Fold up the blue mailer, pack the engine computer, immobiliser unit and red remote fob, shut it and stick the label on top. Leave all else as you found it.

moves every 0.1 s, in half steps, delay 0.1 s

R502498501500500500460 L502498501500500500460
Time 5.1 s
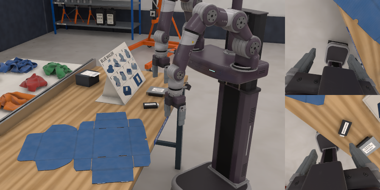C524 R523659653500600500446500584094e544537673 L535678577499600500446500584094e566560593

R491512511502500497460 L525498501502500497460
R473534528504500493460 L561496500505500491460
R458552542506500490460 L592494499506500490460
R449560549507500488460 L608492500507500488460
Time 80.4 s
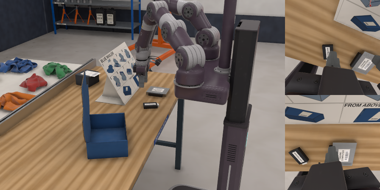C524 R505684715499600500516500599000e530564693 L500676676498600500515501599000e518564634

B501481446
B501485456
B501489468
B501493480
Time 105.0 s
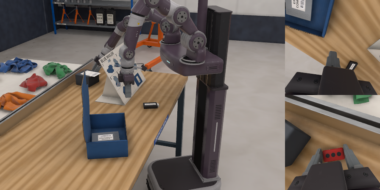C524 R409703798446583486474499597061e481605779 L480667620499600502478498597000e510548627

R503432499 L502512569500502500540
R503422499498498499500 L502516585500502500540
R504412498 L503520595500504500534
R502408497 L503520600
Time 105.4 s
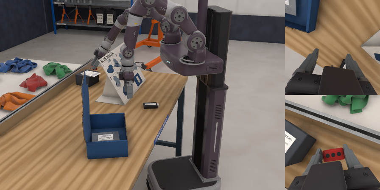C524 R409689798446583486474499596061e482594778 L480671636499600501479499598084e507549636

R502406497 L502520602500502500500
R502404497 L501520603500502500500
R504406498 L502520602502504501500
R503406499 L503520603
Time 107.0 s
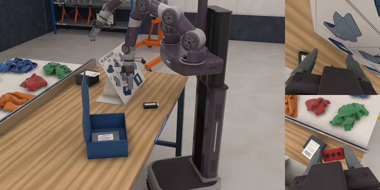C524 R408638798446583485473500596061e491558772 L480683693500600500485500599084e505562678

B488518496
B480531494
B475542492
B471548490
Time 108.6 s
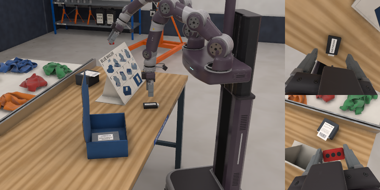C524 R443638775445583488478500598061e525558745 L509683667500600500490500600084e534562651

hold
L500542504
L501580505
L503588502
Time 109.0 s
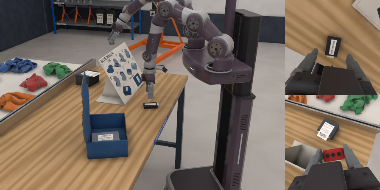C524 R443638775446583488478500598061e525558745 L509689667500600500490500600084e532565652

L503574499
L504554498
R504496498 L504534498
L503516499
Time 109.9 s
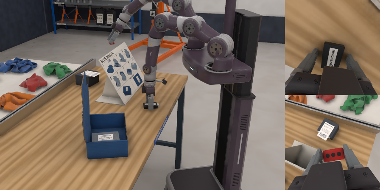C524 R443638775446583488478500598061e525558745 L509704668500600500490500600084e528581655

L503498499
hold
hold
L501498498500500500492
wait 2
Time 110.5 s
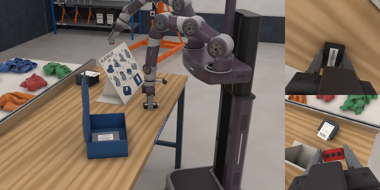C524 R443638775446583488478500598061e525558745 L509704668500600500490500600051e527581655

R504486498 L501470498
R504478498 L499442495
R504472498 L485422479500498500500
R504472498 L466418460500496500500
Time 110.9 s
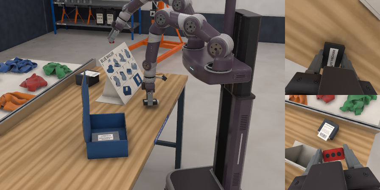C524 R444635775446583488478500598061e526556744 L509697667500600500490500599051e529576654

R502472497 L446424442
R501474498 L437436431500496500500
R501474498 L433444425498494499500
R503474499 L432444424498494499500
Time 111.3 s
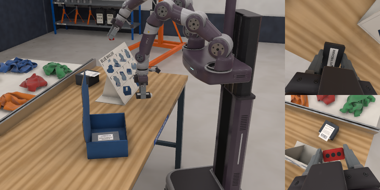C524 R443630775446583488478500598061e527554743 L497682655500600501487499599051e528564643

R503474499 L434446427
R503474499 L438448429499496502500
R504474498 L447456440499494502500
R504476498 L461466453
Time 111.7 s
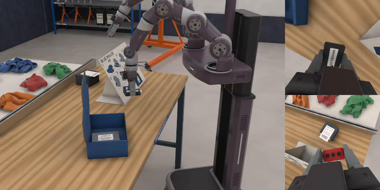C524 R443625775446583488478500598061e527552743 L483671640500600501484499599051e526560631

R504484498 L479480473
L494492491500498500500
R503496499 L501498498
hold
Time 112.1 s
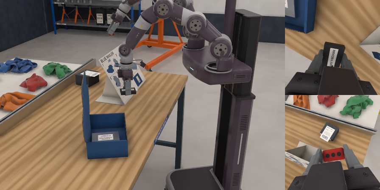C524 R444623775446583488478500598061e528551742 L479668636500600500482500598051e525559627

hold
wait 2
R503498495
hold
hold
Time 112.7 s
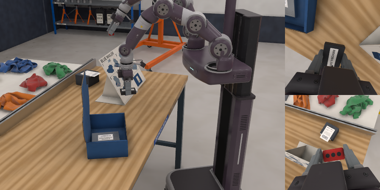C524 R444623775446583488478500598061e528551742 L479668636500600500482500598051e525559627

hold
B501502500
B504510498
B508520497
L501500491500500500500 B513531495
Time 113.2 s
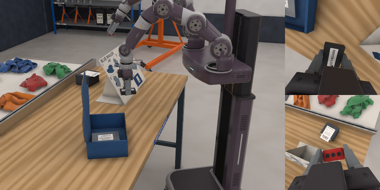C524 R444623774446583488478500598061e528551741 L479668635500600500482500598051e525559625

B517540494
B520549492
B523555491
B525559491
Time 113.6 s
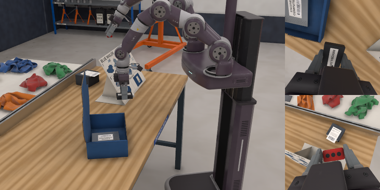C524 R442623759445583489480500598061e526551724 L475668619500600500484500599051e520559609

B526561491
B526562490
R503496499 B525561490
B524558491
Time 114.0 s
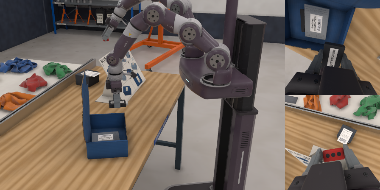C524 R438623736445583491483500599061e521551700 L467668596500600500487500599051e513559585

B522552492
B519545493
B515536494
B511527496
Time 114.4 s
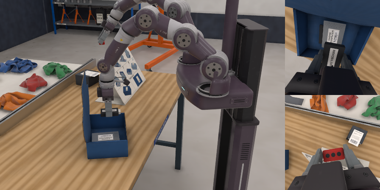C524 R435623716445583492485500599061e517551678 L460668575500600500489500599051e506559563

B506516498
L504496505
hold
hold
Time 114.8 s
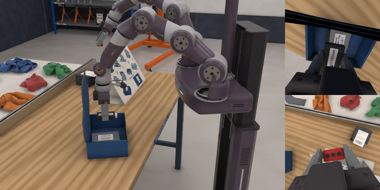C524 R434623709445583493486500599061e515551670 L458668567500600500490500599051e503559555

hold
hold
hold
L502498497
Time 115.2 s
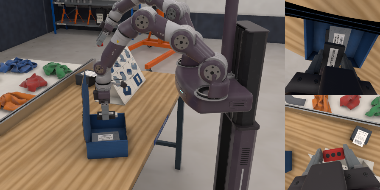C524 R434623710445583492486500599061e515551671 L458668569500600500490500599051e503559556

hold
hold
hold
L503532495
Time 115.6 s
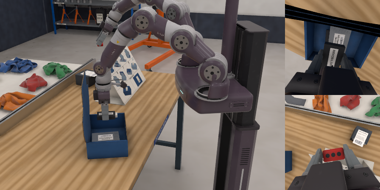C524 R434623710445583492486500599061e515551671 L458668568500600500490500599051e503559556

L505568491
L506584490
L505582491
L506578494
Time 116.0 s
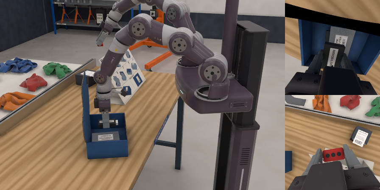C524 R434623710445583492486500599061e515551671 L458679567501600500490500599051e499567556

L504572498
L503556499
L503538499
L501522498
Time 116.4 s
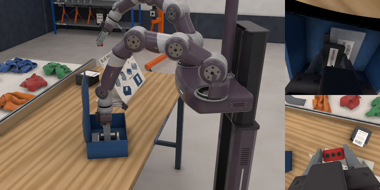C524 R434623710445583492486500599061e515551671 L459695567501600500490500599051e495579557

L501512498
L501504498
hold
hold
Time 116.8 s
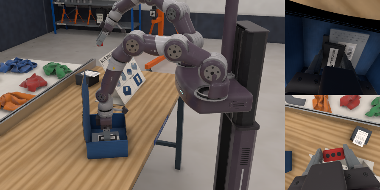C524 R434623710445583492486500599061e515551671 L459698567500600500490500599051e494582557

L503498499500500500511
hold
hold
hold
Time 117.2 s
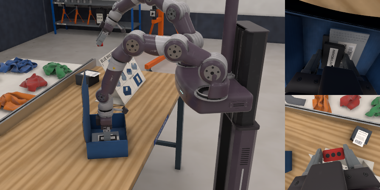C524 R434623710445583492486500599061e515551671 L459698567500600500490500599062e494582557

R503498495500498500500 L502496497
R509498477500488500500 L502486497
R517498457500476500500 L503474499
R524500437500472500500 L503468499
R528502423500470500500 L504466498
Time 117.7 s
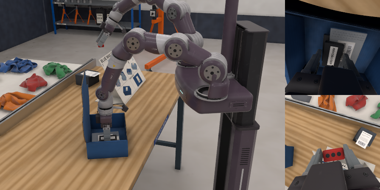C524 R435623704446583486475500597061e516550670 L459695567500600500490500599062e495579557

R533504410500470500500 L502458497
R536504398498470499500 L502448497
R539504390498470499500 L502444497
R542504388498468499500 L503446495
